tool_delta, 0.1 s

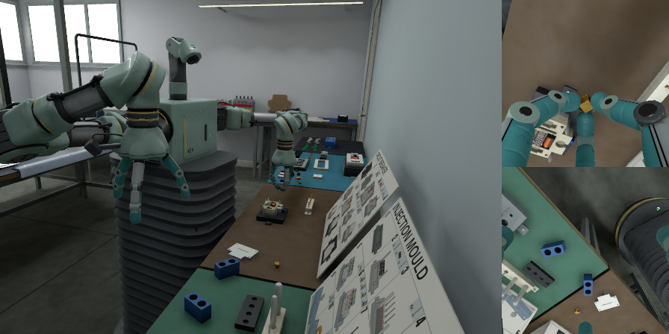R -201 244 614, 0 100 0, -6 0 100, 142, tips 0 -82 147, 71 41 147, -71 41 147. L 136 399 1187, 0 100 1, 75 -1 66, 12, tips 0 15 147, 12 -7 146, -11 -6 147. Base. Camera 485, 1 26 96, 100 -4 0

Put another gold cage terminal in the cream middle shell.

R500499500500500500500 L483440504501500452496t500499500i499501499m502501499 B500500500
